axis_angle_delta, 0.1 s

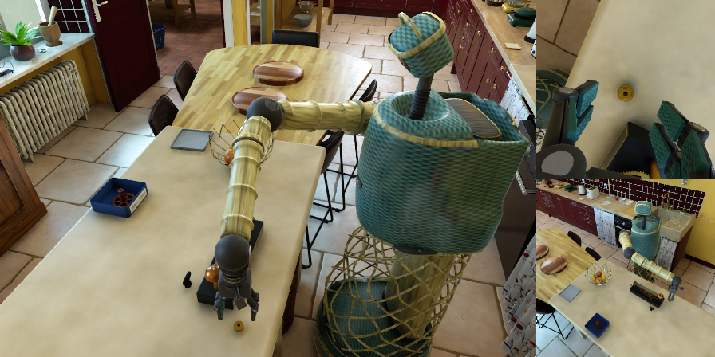R 646 425 90, 0 0 -100, 99 -13 0, 76. Base. Camera 615 1069 1037, -7 -79 -61, -100 9 0

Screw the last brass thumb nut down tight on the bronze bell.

position: 0.0 -0.1 -0.9; gripper: 4.8
base: 0.0 0.0 0.0
